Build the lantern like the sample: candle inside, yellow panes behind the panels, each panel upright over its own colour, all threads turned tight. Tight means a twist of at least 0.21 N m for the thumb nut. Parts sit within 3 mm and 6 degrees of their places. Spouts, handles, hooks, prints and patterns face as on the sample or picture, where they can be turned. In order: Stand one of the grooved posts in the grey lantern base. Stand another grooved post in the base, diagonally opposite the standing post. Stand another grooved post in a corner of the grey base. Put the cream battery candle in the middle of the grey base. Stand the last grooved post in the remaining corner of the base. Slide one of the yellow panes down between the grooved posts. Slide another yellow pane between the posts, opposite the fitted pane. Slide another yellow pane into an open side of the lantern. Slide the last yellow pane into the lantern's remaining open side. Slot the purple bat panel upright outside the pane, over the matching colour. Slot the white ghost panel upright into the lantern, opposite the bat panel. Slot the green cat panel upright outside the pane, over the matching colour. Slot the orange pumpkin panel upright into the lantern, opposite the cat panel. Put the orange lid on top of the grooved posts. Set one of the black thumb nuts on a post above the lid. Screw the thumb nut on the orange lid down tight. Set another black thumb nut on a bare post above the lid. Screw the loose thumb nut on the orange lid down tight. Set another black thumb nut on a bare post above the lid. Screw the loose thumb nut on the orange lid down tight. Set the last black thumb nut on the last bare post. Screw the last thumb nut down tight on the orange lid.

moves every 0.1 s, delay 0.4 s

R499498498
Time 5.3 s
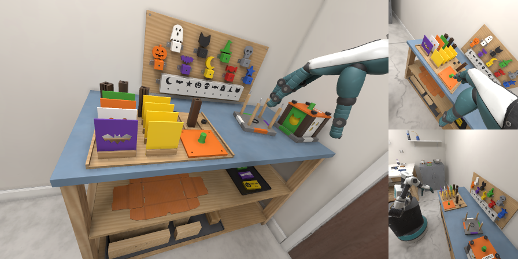C531 R558520317500600500435500576096t515488623i521606624m504606625r487607622l472604602e620527265 E458516

hold
Ri501500500r500489501l500498501
R500497499i502500500m501500500r500458494l502476507
Ri502500500m502500500r502437467l506446496
Rm502500500r503451448l507440468
Rl505463455
Rl501490466
Rl500500486
Rr500501495l500501494
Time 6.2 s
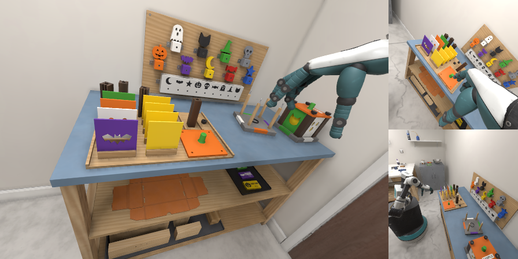C531 R558520317500600500435500576096t515488623i523605624m505606625r489549601l476561605e620527265 E458516

R500496498e500502504
R500492497e501498504
R500486496501500500500r500500499e502494505
R501481496e503489507
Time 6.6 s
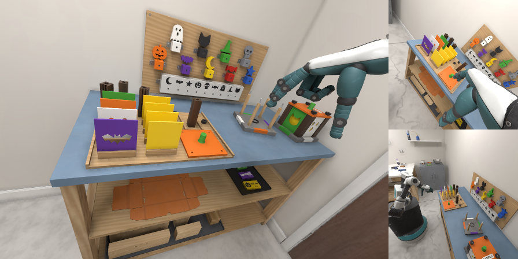C531 R558520317500600500435500576096t515488623i523606624m506606625r490540570l478538563e620527265 E458516

R500477497e504485508
R500474498500500501500e504479507
R499470499e504469496
R499471499e503466492
